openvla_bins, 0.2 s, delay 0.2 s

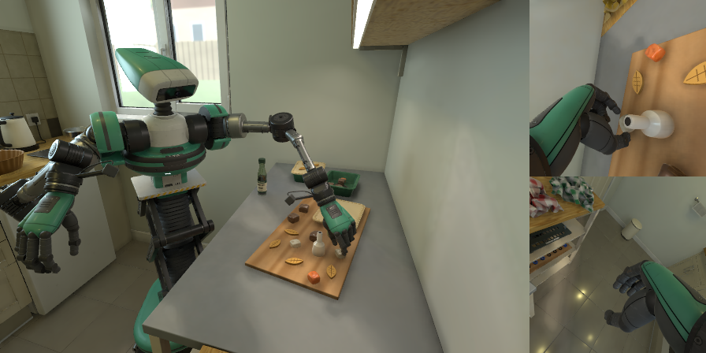R -423 172 562, 0 93 36, -10 36 -93, 40, tips 15 19 124, 21 74 125, 4 74 126, -12 75 122, -27 77 109. L 226 213 813, 28 86 43, -29 -35 89, 21, tips 15 -22 124, 16 -73 125, 6 -43 73, -10 -40 65, -22 -39 59. Base. Camera 540, 0 -93 -36

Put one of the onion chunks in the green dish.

128 128 128 128 128 128 106 128 128 128 128 128 128 128 128 128 128 128 128 128 128 128 128 128 128 128 128 128 50 128 130 128 128 127 128 128 128 128 128 128 128 128 128 128 128 128 128
